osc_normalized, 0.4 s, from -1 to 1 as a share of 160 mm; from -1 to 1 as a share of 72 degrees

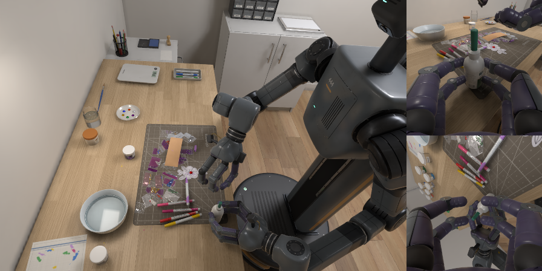R 504 177 141, 32 49 -81, -66 -50 -56, 24, tips 22 -22 156, 22 22 156, -22 21 156, -22 -21 156. L 477 228 49, 71 -62 -34, -66 -75 0, 32, tips 22 25 176, 22 -27 175, -22 -27 175, -22 26 175. Camera 624 567 834, -11 -66 -74, -99 6 10

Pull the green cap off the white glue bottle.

[-0.105, 0.250, 0.127, 0.170, 0.283, -0.333, 0.69, 0.000, 0.000, 0.000, 0.000, 0.000, 0.000, 0.000, 0.000, 0.000, 0.000, 0.000, 0.000, 0.000, 0.000, 0.000, 0.000, 0.000, 0.000, 0.78, 0.000, 0.000, 0.000, 0.000, 0.000, 0.000, 0.000, 0.000, 0.000, 0.000, 0.000, 0.000]
